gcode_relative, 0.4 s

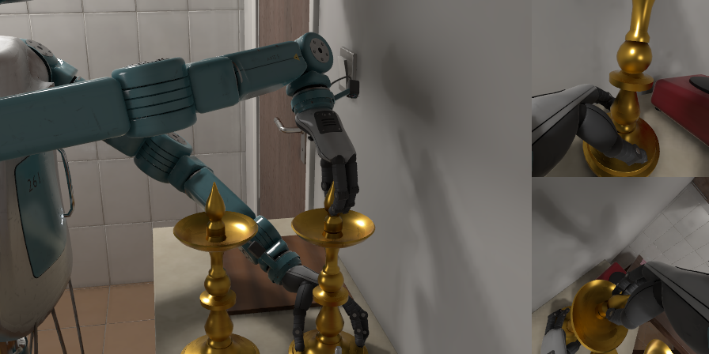R 596 -112 275, 0 0 -100, 23 -97 0, 22, tips 16 29 124, 24 65 125, 6 66 125. L 596 -113 27, 4 -75 -66, -100 2 -9, 83, tips 19 1 125, 21 -96 126, 6 -98 125. Base. Camera 452 -990 648, 4 93 -35, 100 -5 0

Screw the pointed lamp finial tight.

T1 G91 G1 X-0.2 Y0.6 Z0.6 A-0.1 B0.0 C26.1 S25.3
T1 M100 (thumb) -0.5 -19.3 5.3
T1 M100 (index) 1.6 9.1 2.3
T1 M100 (middle) 1.1 13.0 4.3
T2 G91 G1 X0.0 Y0.0 Z0.0 A0.0 B0.0 C0.0 S81.6
